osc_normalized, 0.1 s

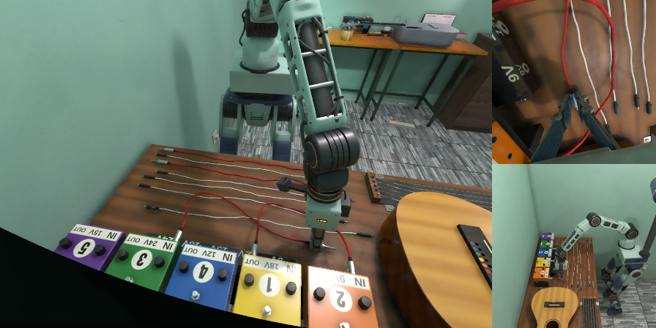R 617 176 28, 3 13 -99, -99 16 0, 13. Base. Camera 908 25 545, -72 -6 -69, -9 100 1

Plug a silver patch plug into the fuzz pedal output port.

[-0.002, -0.014, 0.108, 0.000, 0.000, 0.000, 1.00, 0.000, 0.000, 0.000]
